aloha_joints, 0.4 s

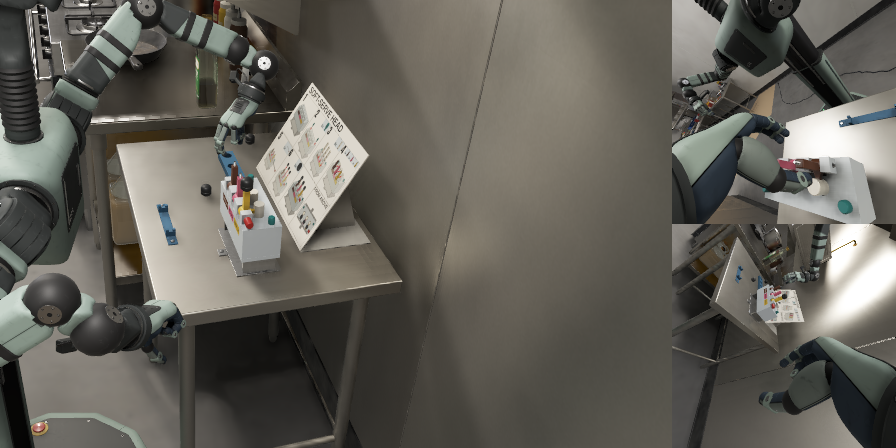R joints 129 104 90 112 83 -43 -139, 341 -383 1118, 34 17 -93, 30 91 28, 28, tips 13 11 104, 13 67 106, 5 37 62, -8 34 55. L joints 149 28 -4 88 -20 -86 -121, 428 295 1107, 0 0 -100, 61 79 0, 55, tips 13 -6 104, 20 -73 105, 6 -73 105, -8 -34 55. Torso joints 764. Base. Camera 434 -1265 1954, 14 82 -56, 99 -10 10
[2.597, 0.483, -0.071, 1.543, -0.347, -1.498, -2.116, 0.68, 0.013, -0.006, 0.104, 0.020, -0.073, 0.105, 0.006, -0.073, 0.105, -0.008, -0.034, 0.055, 2.246, 1.820, 1.576, 1.952, 1.456, -0.743, -2.425, 0.35, 0.013, 0.011, 0.104, 0.013, 0.067, 0.106, 0.005, 0.037, 0.062, -0.008, 0.034, 0.055, 0.764, 0.000, 0.000, 0.000]

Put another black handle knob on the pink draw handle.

[2.729, 0.636, -0.257, 1.642, -0.251, -1.287, -1.980, 0.69, 0.014, -0.005, 0.104, 0.019, -0.073, 0.105, 0.005, -0.073, 0.105, -0.008, -0.034, 0.055, 2.246, 1.818, 1.575, 1.951, 1.455, -0.741, -2.424, 0.36, 0.012, 0.011, 0.104, 0.013, 0.067, 0.105, 0.005, 0.037, 0.061, -0.008, 0.034, 0.055, 0.764, 0.000, 0.000, 0.000]
